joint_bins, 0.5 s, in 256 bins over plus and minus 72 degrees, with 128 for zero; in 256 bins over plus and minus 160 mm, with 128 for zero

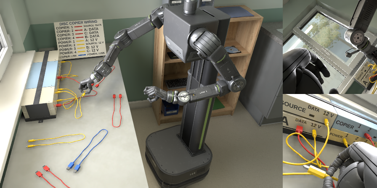R joints 53 28 -76 81 13 -72 108, 623 -145 860, 25 16 -96, 76 -64 10, 0, tips 14 31 90, 16 43 91, 5 37 53, -8 35 48, -18 35 43. L joints -44 7 -5 128 -54 23 42, 337 106 933, 82 -27 -50, -37 40 -84, 13, tips 14 -22 91, 14 -57 91, 5 -37 62, -9 -34 56, -18 -33 50. Torso joints 785. Base. Camera 775 1074 1783, -31 -72 -62, -92 39 1

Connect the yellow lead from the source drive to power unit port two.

130 131 135 106 129 126 137 0 128 128 128 128 128 128 128 128 128 128 128 128 128 128 128 128 128 128 128 128 128 128 42 128 128 128 128 128 128 128 128 128 128 128 128 128 128 128 128 128 128 128
